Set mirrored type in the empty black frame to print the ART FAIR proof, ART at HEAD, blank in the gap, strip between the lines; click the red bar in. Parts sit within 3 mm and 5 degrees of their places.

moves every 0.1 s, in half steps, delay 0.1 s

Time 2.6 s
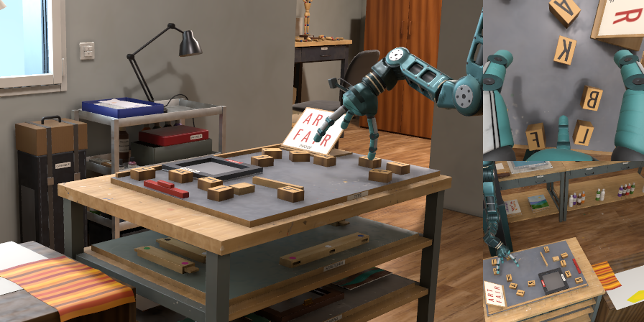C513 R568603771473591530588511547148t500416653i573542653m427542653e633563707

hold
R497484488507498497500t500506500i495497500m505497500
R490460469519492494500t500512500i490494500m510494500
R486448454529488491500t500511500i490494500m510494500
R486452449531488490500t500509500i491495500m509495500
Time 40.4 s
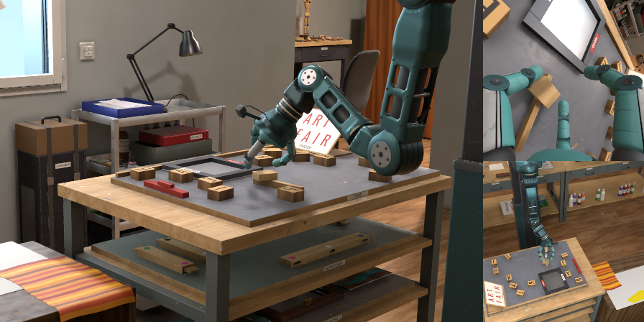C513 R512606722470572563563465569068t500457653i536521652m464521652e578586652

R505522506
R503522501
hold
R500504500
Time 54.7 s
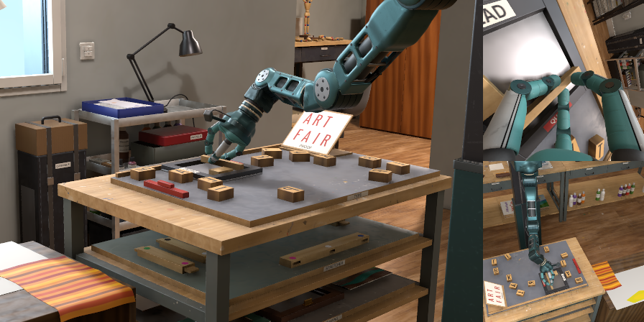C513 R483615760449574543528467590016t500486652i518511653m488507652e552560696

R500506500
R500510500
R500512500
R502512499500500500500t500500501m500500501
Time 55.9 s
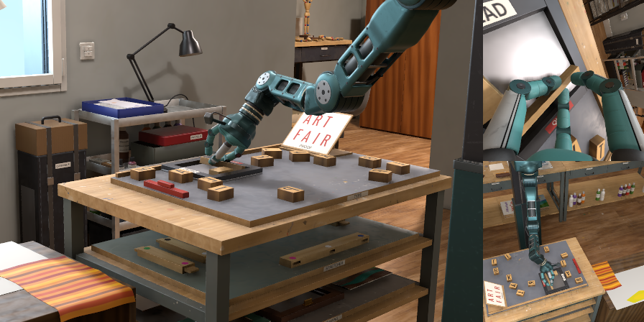C513 R483615760448573545529466589017t500488651i518511653m486508655e553562695

hold
hold
Rt500490500m497502500
Rt500485500m495503500
Rt500482499m494504501
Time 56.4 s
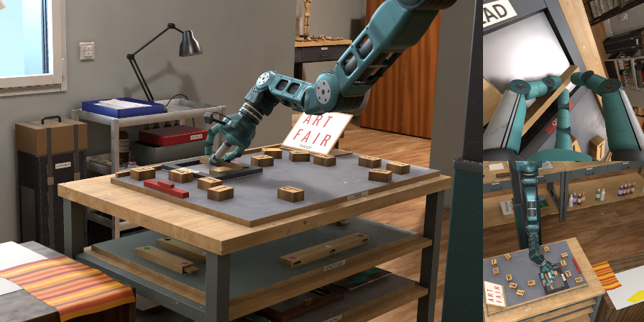C513 R483615760448573545529466589018t500486650i518511653m486508655e553562695

Rt500497500m492505502
Rt500506500m490506503
Rt500510501m489506504
Rm489506505
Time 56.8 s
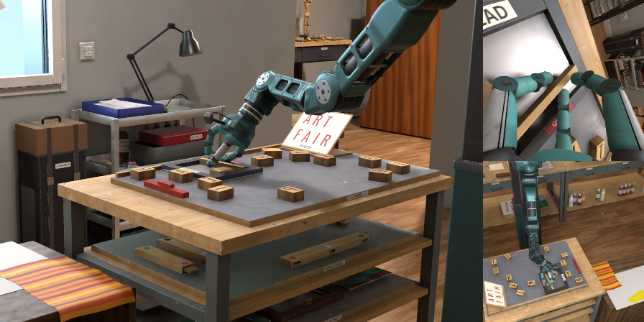C513 R483615760448573545529466589026t500476650i518511653m484509654e553562695

Rt500503500
Rm493504503
Rm496502501
Rm499501499
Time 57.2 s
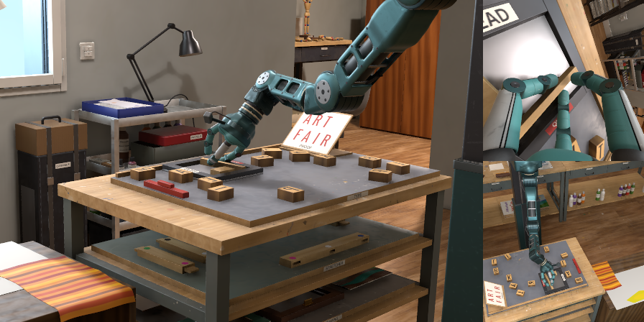C513 R483615760448573545529466589024t500482651i518511653m481511657e553562695

Rm501499498
Rm502499497
R502504499m501499497
R502490499
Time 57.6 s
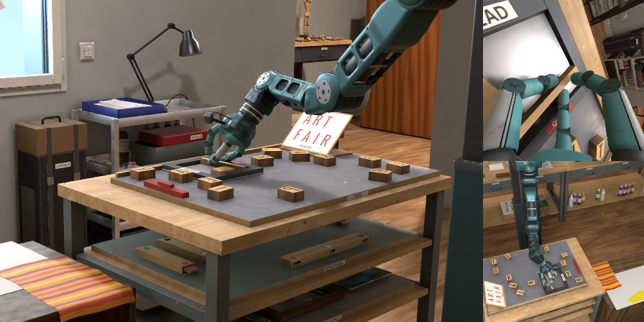C513 R483615761448573545529466589021t500482651i518511653m485509654e553562695

R502474499m497502501
R500464500t500499501m497502502
R501468497t500498501m497502501
R499480498t500498502
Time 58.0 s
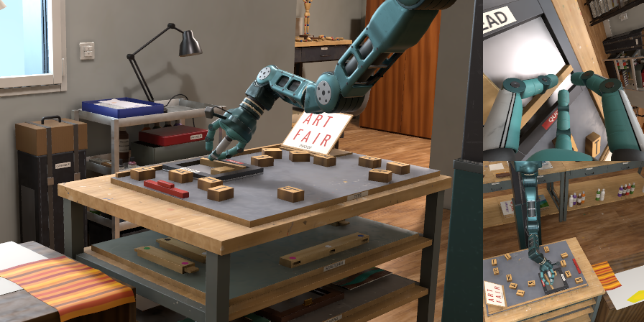C513 R483611760448573544529466590022t500482651i518511653m484509653e553562695

R500492500t500498501m499501499
hold
Rt500499500
R494498496t500497500i502501499m498501499
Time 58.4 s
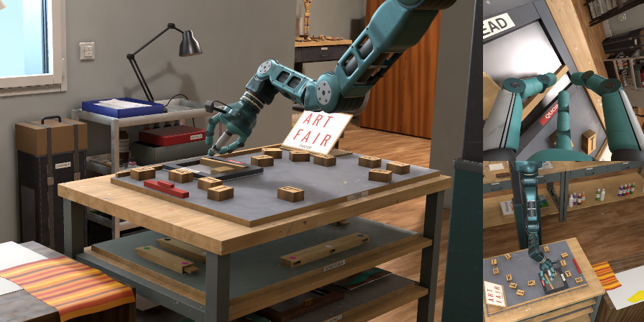C513 R483608760448573544529466590025t500479652i518511653m482510653e553562695

R469486477501502502500t500492500i507504500m493504500
R441474457503504503500t500487500i511506500m489507500
R423476443504506505500t500484500i514508500m485508500
R419482438504506505500t500486500i513508500m487508500
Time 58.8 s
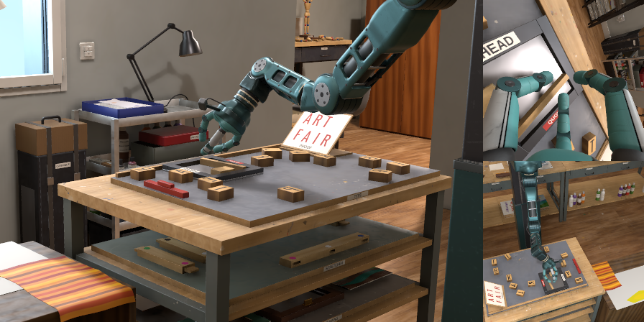C513 R478606756448572545530466589039t500471652i524514653m476514653e551563692

R419490438504506505500
R420494440504506505500
R420498440505504506500
R420500440505504506500
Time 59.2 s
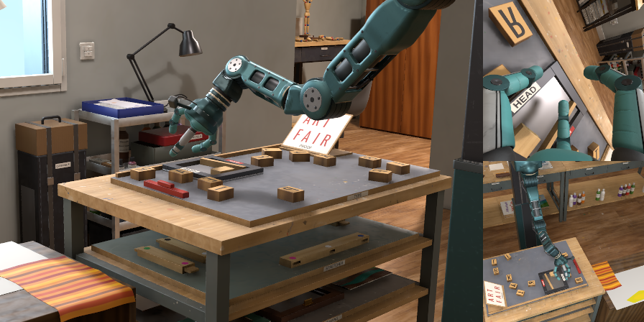C513 R461603744448569550536464586068t500458652i536521652m464521653e544564684

R419504438504506505500
R422508441504506505500
R439510453
R460508470503502503500
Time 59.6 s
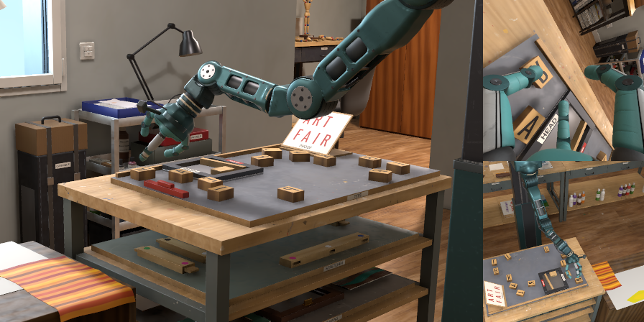C513 R444604731448566554540463584069t500457652i537521652m463521653e536562677

R481504487
hold
hold
hold
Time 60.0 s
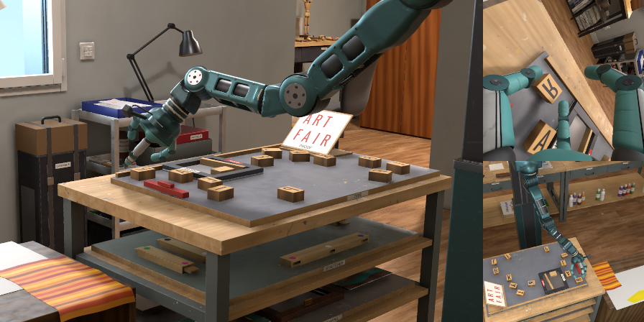C513 R439605727448564556542462582069t500457652i537521652m463521653e533561675

R502512510
R503524521
R504528523
R503526516
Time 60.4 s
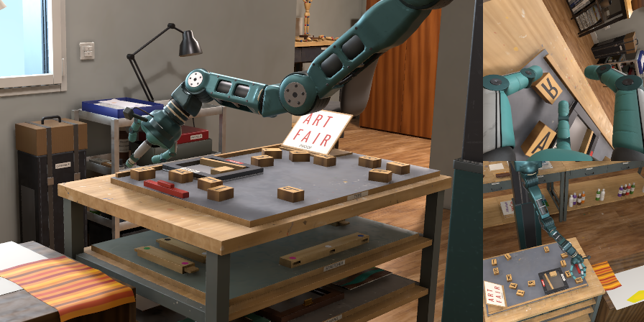C513 R439607729448564556542462583069t500457652i537521652m463521653e533560676

R502524505
R501520502
R500512500
hold
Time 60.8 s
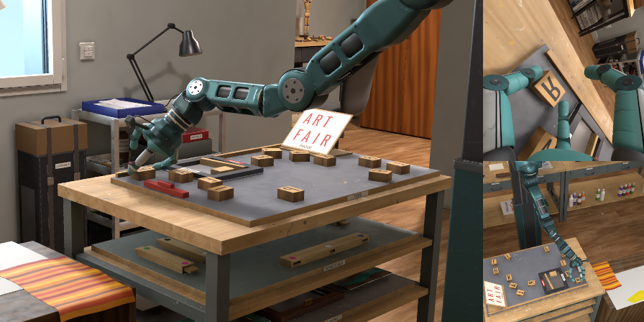C513 R440612731448564556542462583069t500457652i537521652m463521653e532559678

hold
Rt500508500m507496500
hold
Rt500506500
Rt500503500
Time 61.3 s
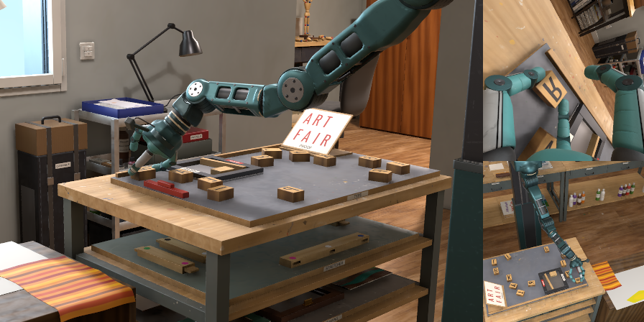C513 R439613731448564556542462583061t500463653i537521652m468519653e532558678

Rt500504500m505497499
Rt500506500m507496499
Rt500506499m508495498
Rt500507498m509495497
Rt500507497m510494497
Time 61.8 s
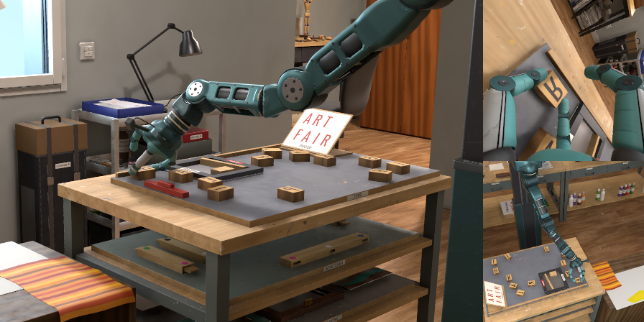C513 R440613731448564556542462583060t500465653i537521652m468518653e532558678

hold
hold
hold
R500484500
